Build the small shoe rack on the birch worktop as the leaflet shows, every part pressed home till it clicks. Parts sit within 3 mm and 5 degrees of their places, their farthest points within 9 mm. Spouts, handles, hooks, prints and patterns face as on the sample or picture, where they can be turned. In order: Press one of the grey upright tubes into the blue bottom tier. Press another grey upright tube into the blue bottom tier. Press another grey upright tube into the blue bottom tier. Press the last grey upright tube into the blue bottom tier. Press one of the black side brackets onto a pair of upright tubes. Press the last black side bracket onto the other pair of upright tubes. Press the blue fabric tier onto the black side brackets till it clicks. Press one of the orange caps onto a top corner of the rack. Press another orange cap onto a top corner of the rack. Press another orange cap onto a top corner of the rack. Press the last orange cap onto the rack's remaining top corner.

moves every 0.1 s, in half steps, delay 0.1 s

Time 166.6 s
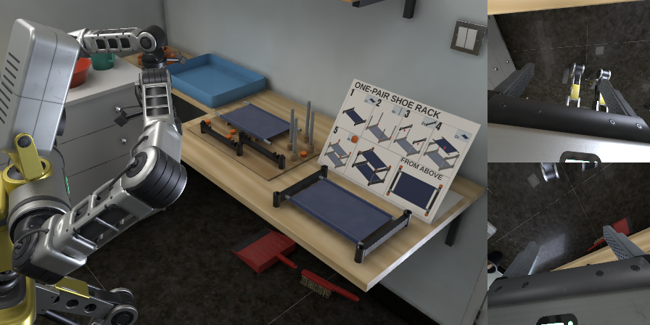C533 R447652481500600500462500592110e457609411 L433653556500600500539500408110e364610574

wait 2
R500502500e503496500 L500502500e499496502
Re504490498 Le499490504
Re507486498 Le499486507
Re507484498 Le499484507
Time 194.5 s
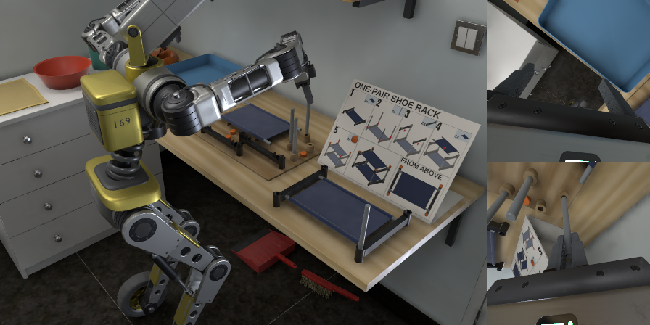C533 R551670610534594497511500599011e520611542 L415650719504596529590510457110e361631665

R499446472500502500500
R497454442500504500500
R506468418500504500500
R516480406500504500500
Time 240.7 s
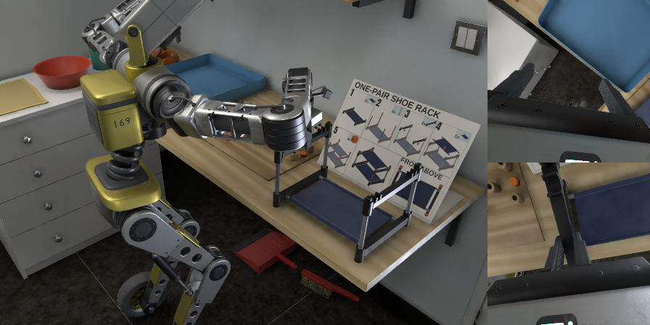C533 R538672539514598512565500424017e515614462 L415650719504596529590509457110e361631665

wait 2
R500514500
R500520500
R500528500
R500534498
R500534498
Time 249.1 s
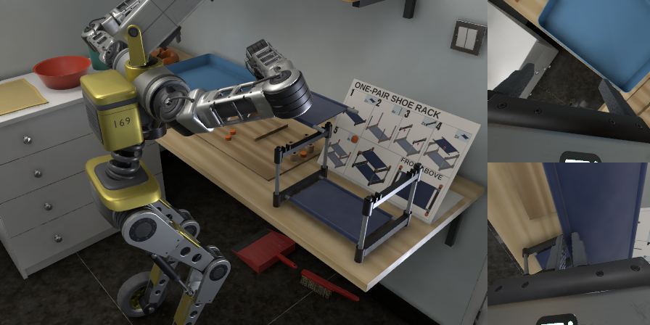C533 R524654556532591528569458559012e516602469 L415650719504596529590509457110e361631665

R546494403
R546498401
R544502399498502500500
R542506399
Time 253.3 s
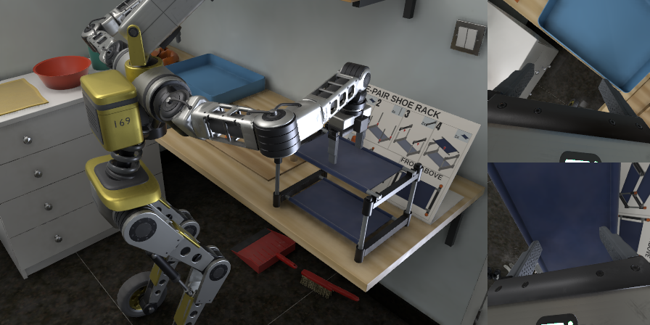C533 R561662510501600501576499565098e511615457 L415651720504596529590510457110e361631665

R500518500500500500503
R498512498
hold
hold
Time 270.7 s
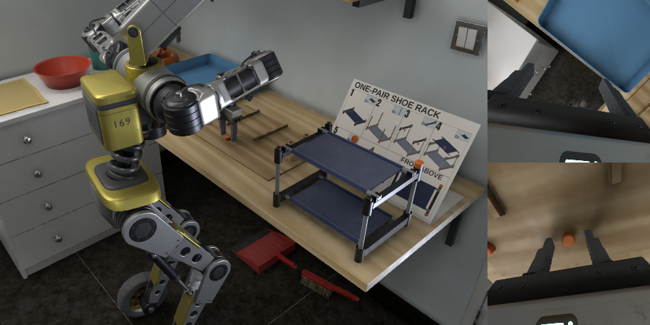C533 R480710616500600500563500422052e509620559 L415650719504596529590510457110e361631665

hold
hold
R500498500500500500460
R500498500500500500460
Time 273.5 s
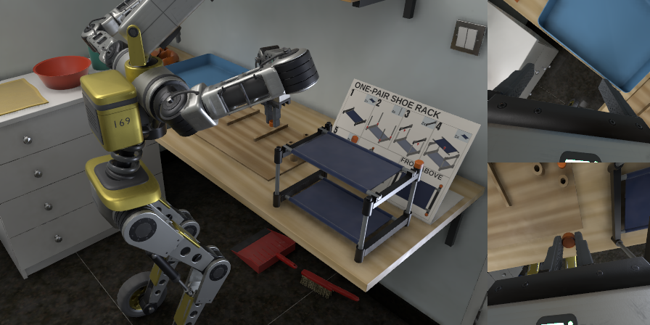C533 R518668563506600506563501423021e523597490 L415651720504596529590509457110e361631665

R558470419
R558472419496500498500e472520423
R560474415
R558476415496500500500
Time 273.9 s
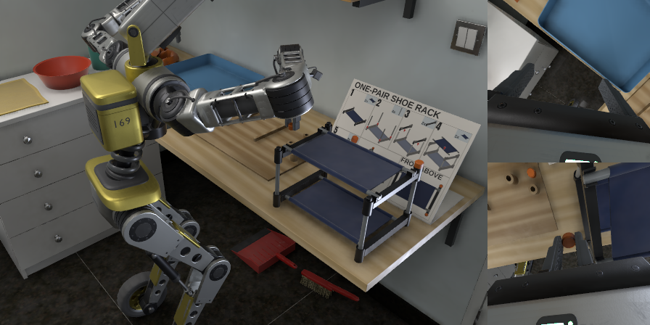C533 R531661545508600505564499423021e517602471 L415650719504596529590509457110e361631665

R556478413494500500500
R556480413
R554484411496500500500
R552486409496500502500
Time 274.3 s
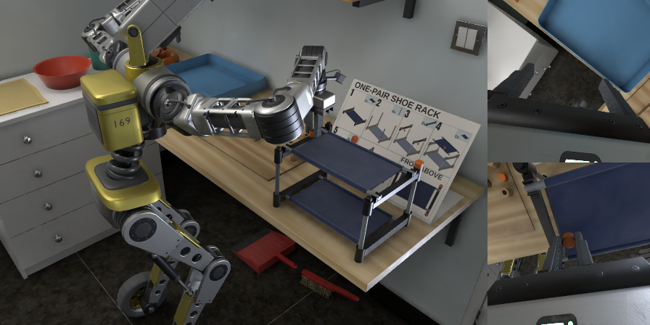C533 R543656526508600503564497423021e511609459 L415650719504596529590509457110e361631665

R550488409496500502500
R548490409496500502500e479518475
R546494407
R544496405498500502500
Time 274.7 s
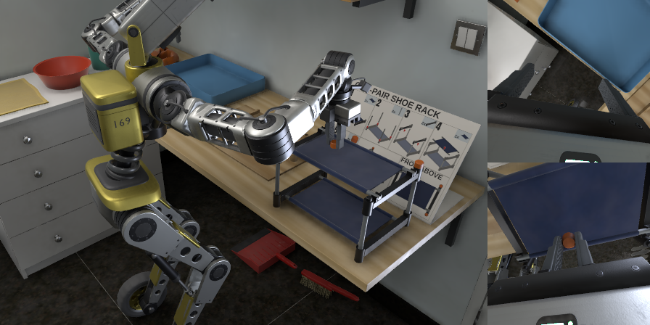C533 R554653506505600501564497423021e506616452 L415651719504596529590509457110e361631665

R538500403498500504500
R534502403498498504500
R528506403
R522510407498500502500
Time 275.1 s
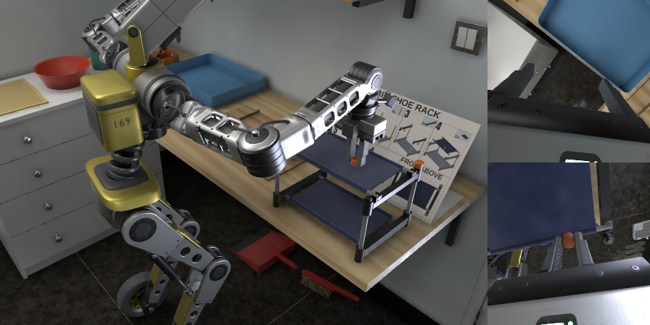C533 R563653485503600500565498424021e503621448 L415650719504596529590509457110e361631665

R516510426500500504500
R509510446
R503510464
R501510474
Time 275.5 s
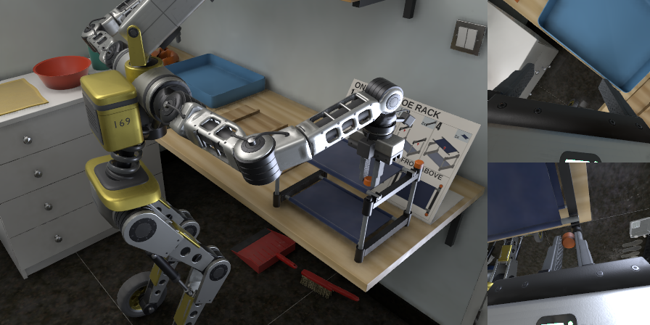C533 R566655468500600501565500424021e501624446 L415650719504596529590509457110e361631665

R500506488
hold
R500500500
hold
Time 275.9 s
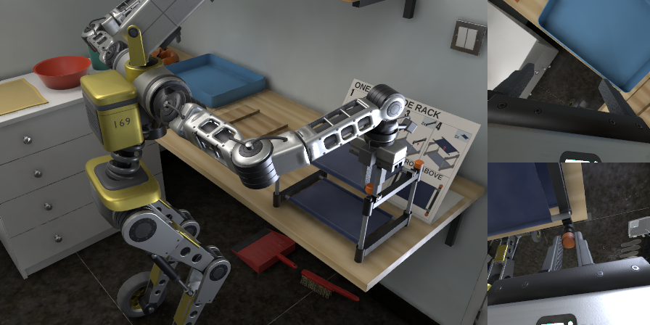C533 R566657464501600500565500424021e500625445 L415650719504596529590509457110e361631665

R500502500
R500510500
R500520500500500502500
R500522500
R502518500
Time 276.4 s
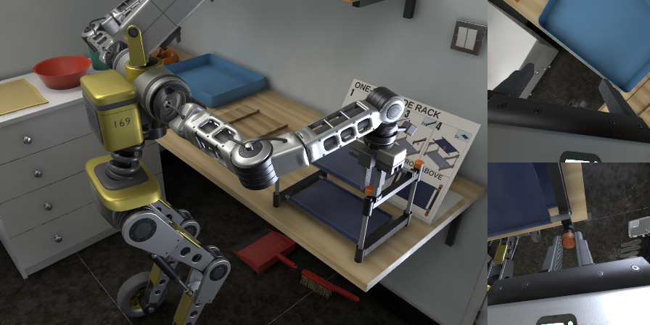C533 R566659464500600500565500424021e500626445 L415650719504596529590510457110e361631665

R500518500
R500520500
R500514500
hold
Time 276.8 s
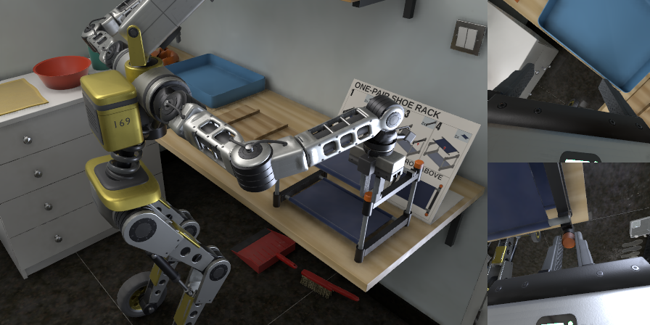C533 R566663464500600500565500424021e499627445 L415650719504596529590510457110e361631665

hold
R500512500
R500520500
R500526498
R500532498
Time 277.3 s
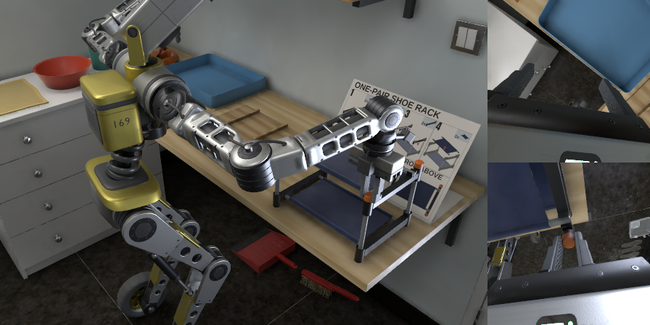C533 R566663464501600500565499424021e499627445 L415651720504596529590509457110e361631665

R500534498
hold
hold
R500524498
R500518498
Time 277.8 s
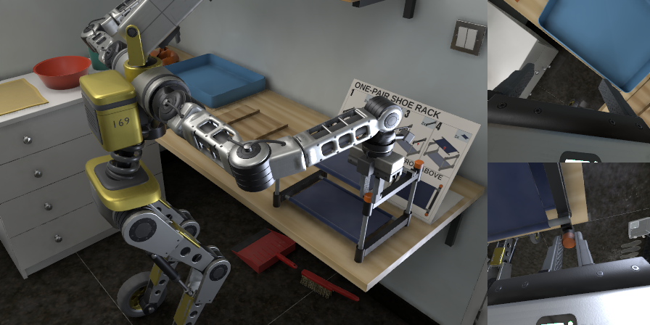C533 R566663464501600500565499424021e499627445 L415651720504596529590509457110e361631665

R500510500
R500504500500500500513
R500502500500500500500
R502496500
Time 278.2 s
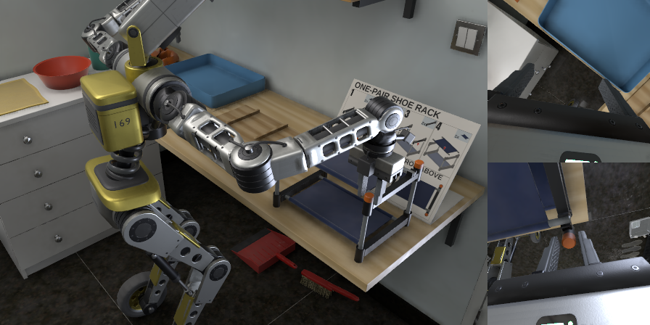C533 R566664464500600500565500424034e499627445 L415651719504596529590510457110e361631665

R500480502
R500466510
R499458538502498498500
R498458570504496494500
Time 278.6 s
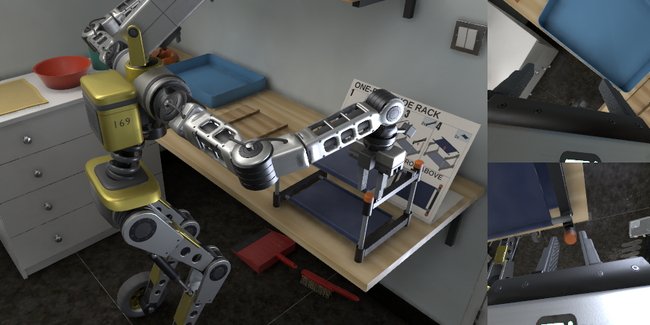C533 R566659466500600500565500424034e500626445 L415650719504596529590510457110e361631665

R494462590504496494500
R490466596504496494500
R488470600506496492500
R484474600506496492500e514468516
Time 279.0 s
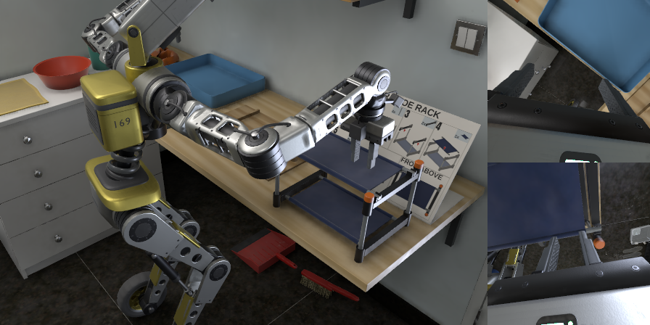C533 R565650486505600503567499426034e503621448 L415650719504596529590510457110e361631665

R482478600506496494500
R480480600506496494503
R476486601508494494500
R473490601508494494503
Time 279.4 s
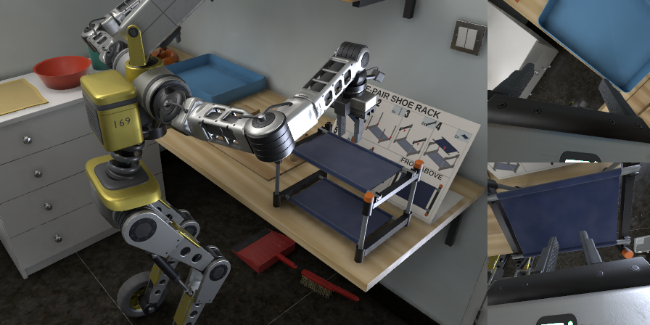C533 R560646508510599508570498428037e507614453 L415650719504596529590510457110e361631665

R474494599506496496500
R472500601506496496503
R470508599508494494500e521470539
R470514597508494494500e519470540
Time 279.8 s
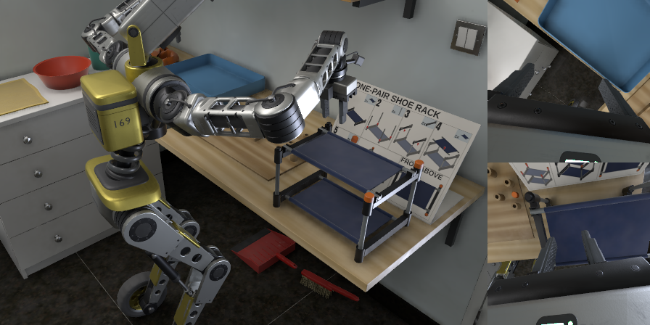C533 R554645531514598513572499431043e512608461 L415650719504596529590510457110e361631665

R470522597508496496500
R472530595506496496505
R474540591506494496500
R476550587506494496500
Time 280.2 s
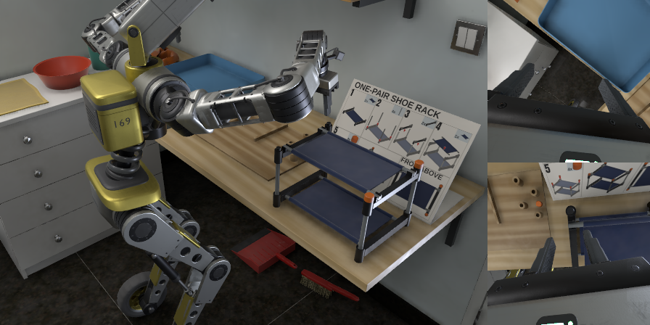C533 R547651552517597518575499434048e518602471 L415650719504596529590510457110e361631665

R478560581506496498500e525496559
R482566576506496498503e523500559
R488574568506496496500
R495582560504496496500
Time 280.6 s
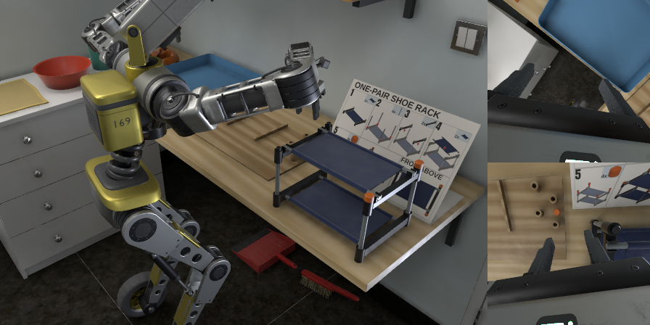C533 R543664570518596522577501436051e523601485 L415650719504596529590510457110e361631665

R501588554504496496500
R505590548504496496500
R509588538504496496500
R511582530504496496500e513536540
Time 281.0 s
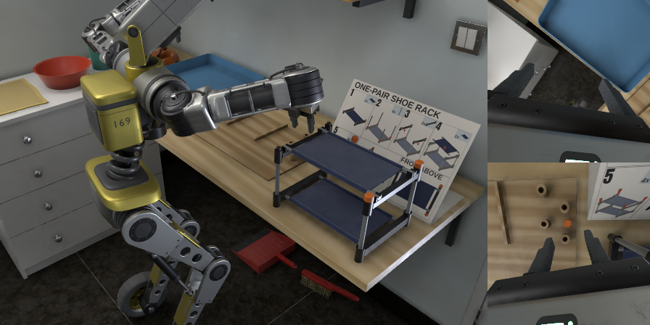C533 R542684581519595525579500439051e528608498 L415650719504596529590510457110e361631665

R512562520e507524532
R510544512502498498500
R508532508
R506524504
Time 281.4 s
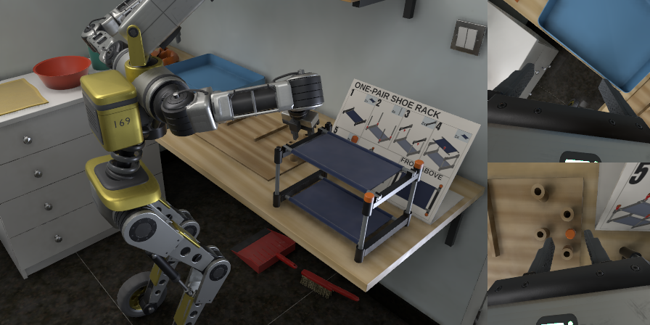C533 R544697586520594527580500440051e530614505 L415651720504596529590510457110e361631665

R502514502
hold
hold
hold
R500514500
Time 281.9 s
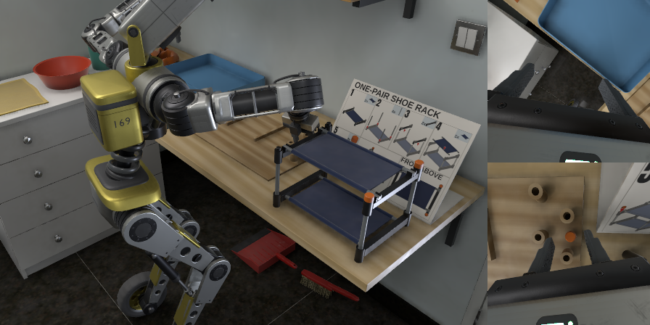C533 R545699586520594527580500440051e531616506 L415650719504596529590510457110e361631665

R500528500500498500500
R500538498
R502538498
R500534500
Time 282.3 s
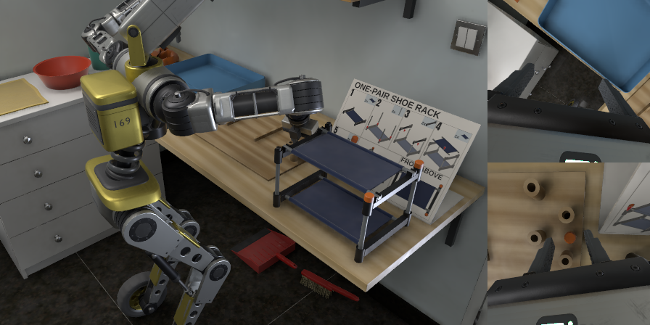C533 R545704586520594528581500441051e531619507 L415650719504596529590510457110e361631665

R500524500
hold
R500502500
hold
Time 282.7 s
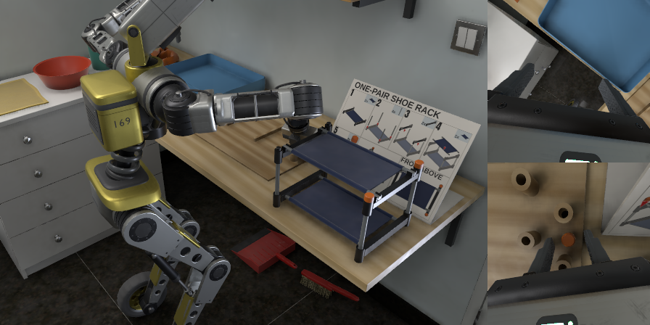C533 R545710586520594528581500441051e531622508 L415650719504596529590510457110e361631665

R500500500500500500460
R500500500500500500460
R500500500500500500464
hold
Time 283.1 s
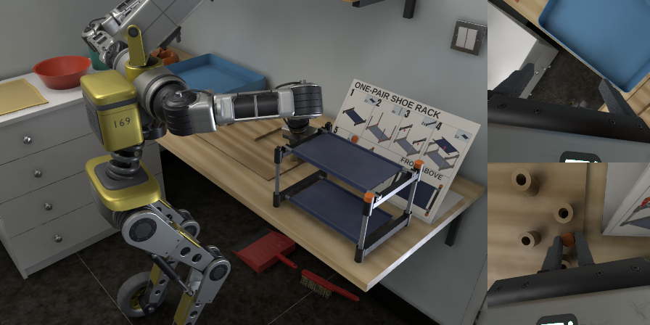C533 R545710586520594528581500441021e531622508 L415650719504596529590510457110e361631665

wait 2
R500486500
R500470500
R500448496e496466486
R498430490
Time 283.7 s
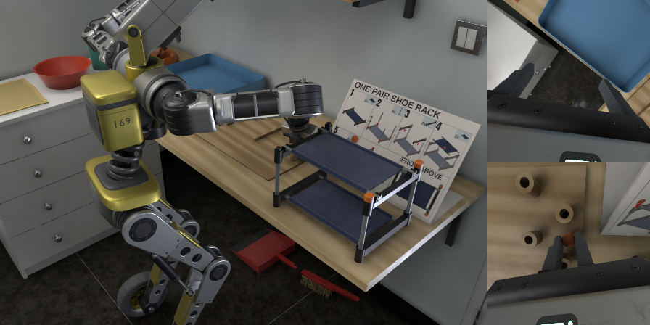C533 R545706586520594528581500441021e531621507 L415650719504596529590510457110e361631665

R500416484498500502500
R503408478498498502500
R507406474
R509410470
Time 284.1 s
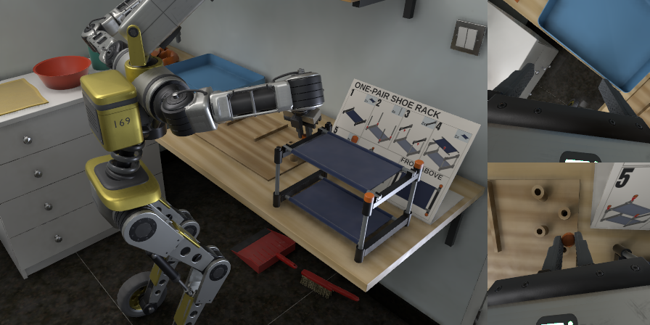C533 R545689583519594527581500441021e529611500 L415651720504596529590510457110e361631665

R515412466e483466458
R519414460498498500500e481468456
R525420453
R529430447
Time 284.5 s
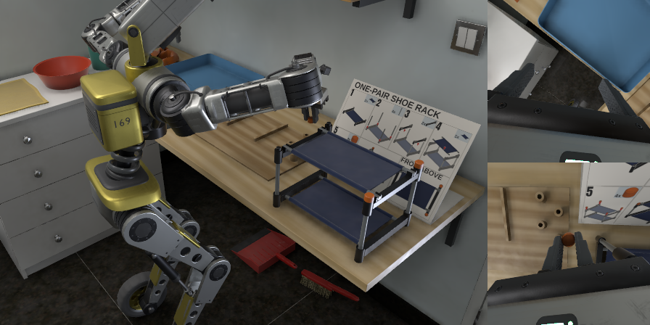C533 R548669575519594527582500442021e526604490 L415651719504596529590509457110e361631665

R531444443502500500500
R531458441
R525478451500498500500
R517494462
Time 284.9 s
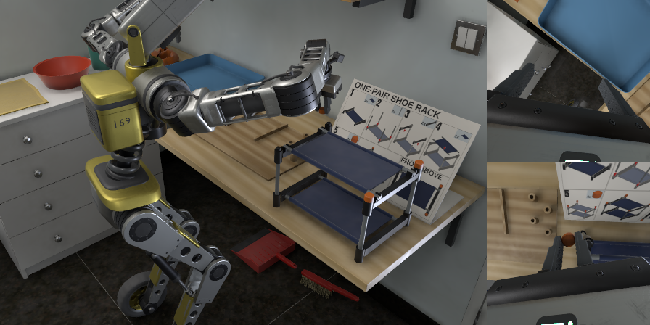C533 R555656563519594528582501443021e522604478 L415650719504596529590509457110e361631665

R511504472
R508510480500500498500
R504508490
hold
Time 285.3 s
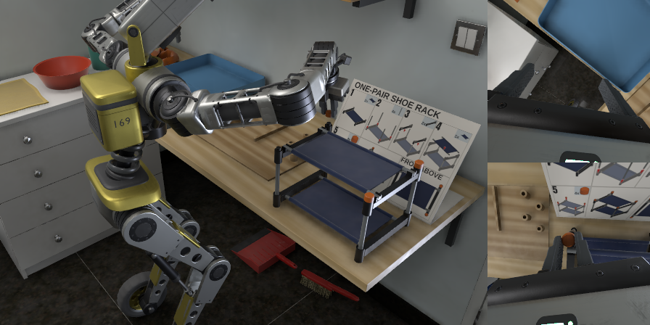C533 R557656556519594528582500443021e520606473 L415650719504596529590509457110e361631665

R500500500
hold
R500502500
R500510500
R500520498
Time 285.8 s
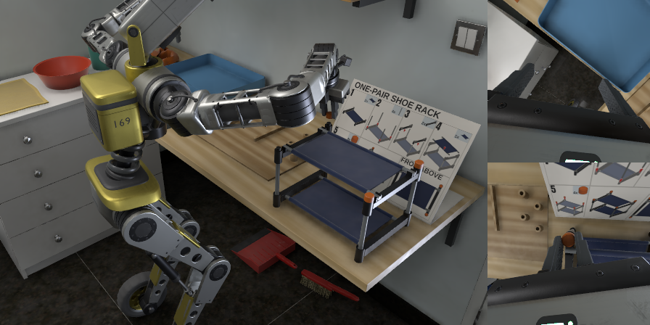C533 R558657556519594528582500443021e520606473 L415650719504596529590510457110e361631665

R500522498
R500520500
R500520500e502498506
R500520500
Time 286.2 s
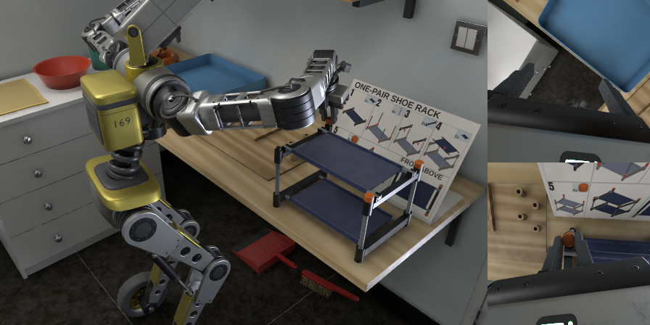C533 R558661555519594528582500443021e521608473 L415650719504596529590510457110e361631665

hold
R500506498
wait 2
R502512498498502502500
R502520498
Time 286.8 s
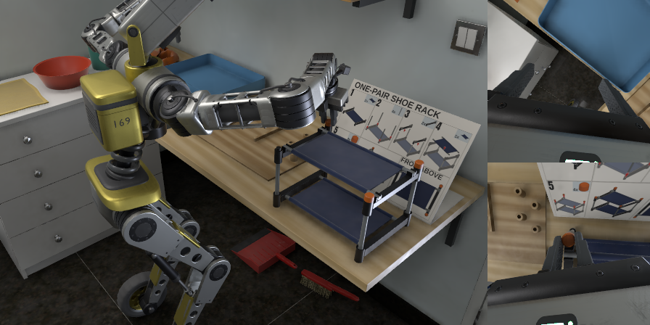C533 R558662555520594529582500443021e520608473 L415650719504596529590509457110e361631665

R502526498
R502532498
hold
R500532498
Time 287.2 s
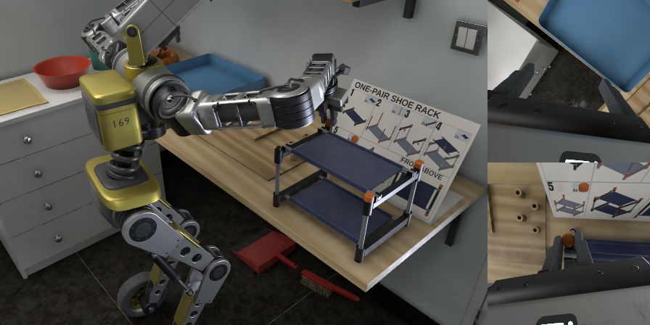C533 R558663556521593529582500443021e520608472 L415650719504595529590509457110e361631665

hold
hold
R502524498
R502518498
R502512498
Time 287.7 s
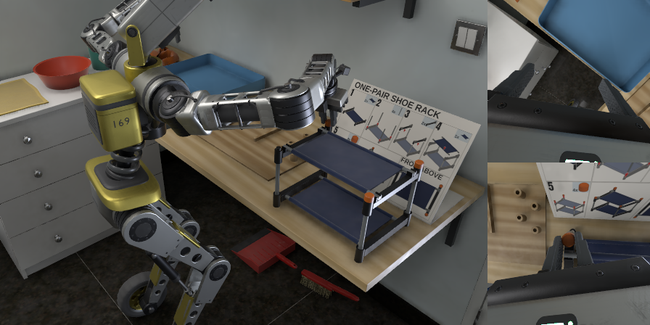C533 R558663556520593529582500443021e520608472 L415651719504596529590509457110e361631665

R500506498496500502513
R502502498
R502498498
R500484500
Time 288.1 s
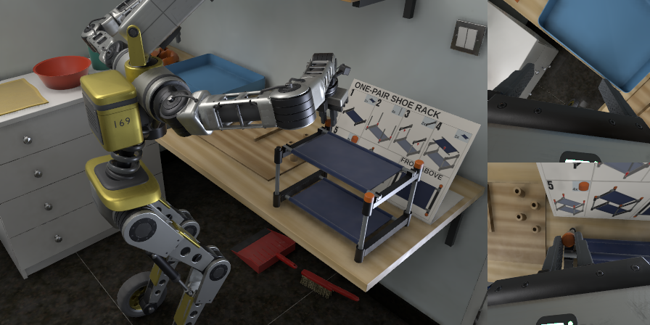C533 R558663556520594528582500443021e521608473 L415651720504596529590509457110e361631665

R496466504500498500500
R475452523502492502500
R455452545502488504500
R439472561502486504500
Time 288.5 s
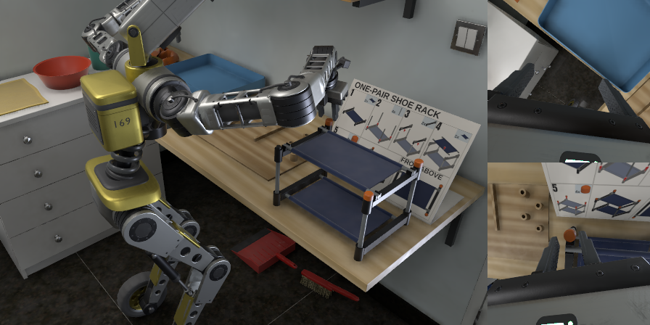C533 R555656557518594529584501445034e520606474 L415650719504596529590510457110e361631665

R430492570504484504500e509476542
R426510574504484504500e511480548
R426520574504484502500e513488552
R428528572506484502503e515496554
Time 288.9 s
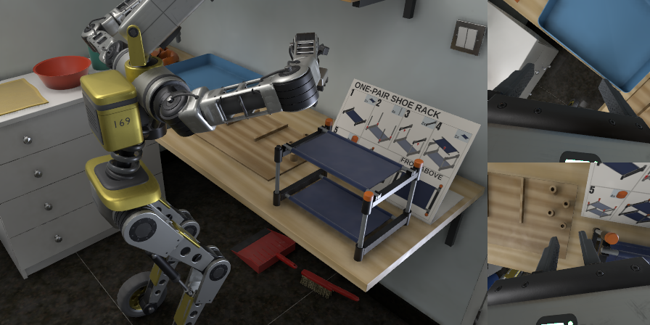C533 R541654572512594533589505455034e522601483 L415650719504596529590510457110e361631665

R430532570506484502504e513496558
R430534570506484500500e510496562
R430538570506484500503e510500566
R432538570506484500500
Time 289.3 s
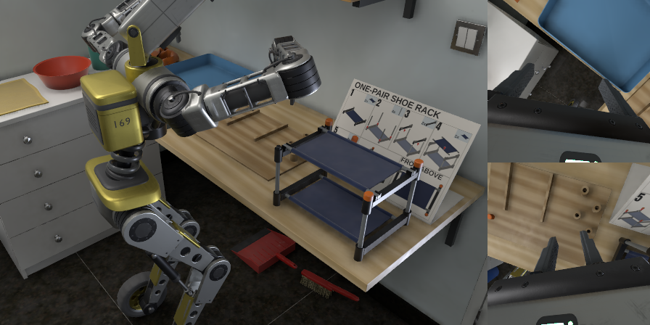C533 R525660588507593537594507466038e525600496 L415650719504596529590510457110e361631665

R430540568508484500503
R430540566508484498500
R432540566508484498500
R432542566508484498500e492512578
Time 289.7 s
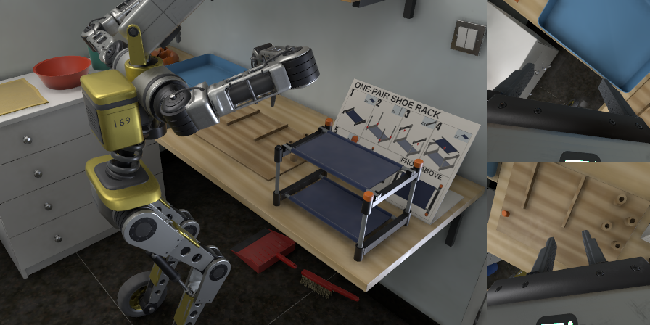C533 R510669603502591542597507479044e526601513 L415650719504596529590510457110e361631665

R430544564510484498505e486514578
R430542564510486498500
R430542564510486496500
R430542564512486496500
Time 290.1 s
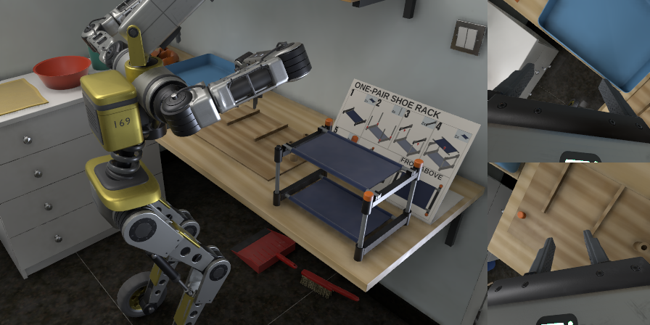C533 R494679618498588548599507491049e524605530 L415651719504596529590510457110e361631665

R430542562512486496500
R428540562512484496500
R426540560512486496503e464540567
R429538558514486496500e460540563
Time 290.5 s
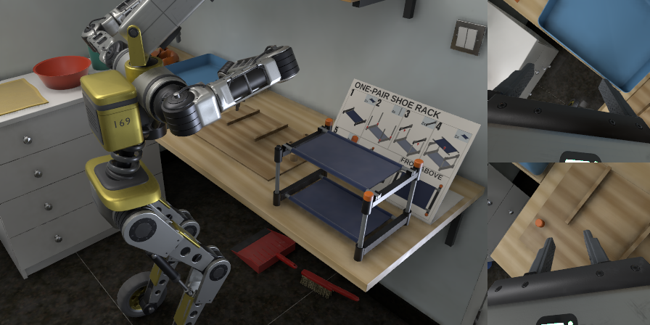C533 R478688632495583555600504503049e518614547 L415650719504596529590510457110e361631665

R433534554512488496500
R445526541510490498500
R461518529508492498500
R476516519506496498500
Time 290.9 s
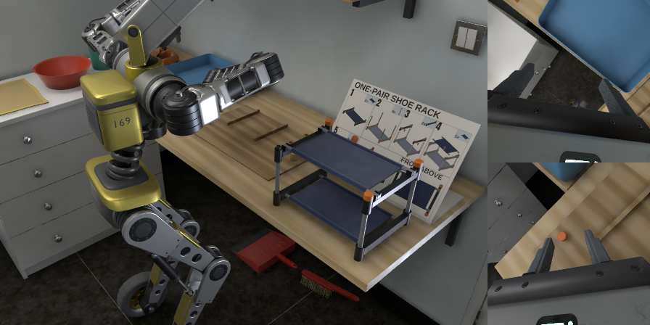C533 R463696644491579561599502512052e510622559 L415651720504596529590510457110e361631665

R480514514504496498500
R490508506
hold
R502500500
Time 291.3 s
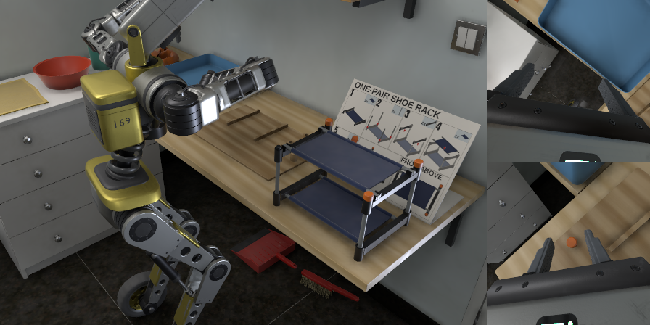C533 R459698647490577563599500516052e507626562 L415651719504596529590510457110e361631665

hold
R500502500
R500512500
R502526500
R500536500e496524504
